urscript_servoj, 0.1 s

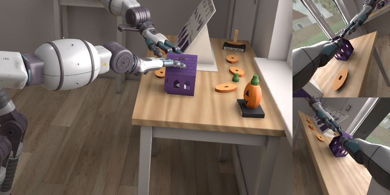R joints 39 41 -49 99 49 -28 -5, 680 -83 46, 27 26 -93, 67 64 38, 35, tips 72 128 92, 38 177 119, 6 189 126. L joints 59 51 -76 96 59 -12 2, 686 131 47, 25 -28 -93, -64 67 -38, 34, tips 72 -128 91, 37 -176 120, 6 -189 125. Torso joints 539. Base. Camera 731 -1394 635, -6 90 -43, 100 9 5
servoj([0.6742, 0.7105, -0.8499, 1.7274, 0.8545, -0.4866, -0.0824]) # right
rq_move(180) # right
set_thumb([0.072, 0.128, 0.092]) # right
set_index([0.038, 0.177, 0.119]) # right
set_middle([0.006, 0.189, 0.126]) # right
servoj([1.0223, 0.8963, -1.3348, 1.6812, 1.0243, -0.2130, 0.0295]) # left
rq_move(182) # left
set_thumb([0.072, -0.128, 0.091]) # left
set_index([0.037, -0.176, 0.120]) # left
set_middle([0.006, -0.189, 0.125]) # left
set_torso([0.539])
set_base([0.000, 0.000, 0.0000])

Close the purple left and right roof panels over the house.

servoj([0.6718, 0.7017, -0.8469, 1.7264, 0.8366, -0.4951, -0.0751]) # right
set_thumb([0.073, 0.128, 0.092]) # right
set_index([0.039, 0.176, 0.120]) # right
servoj([1.0297, 0.8956, -1.3421, 1.6796, 1.0317, -0.2145, 0.0238]) # left
set_index([0.037, -0.177, 0.120]) # left
set_base([0.000, 0.000, -0.0002])
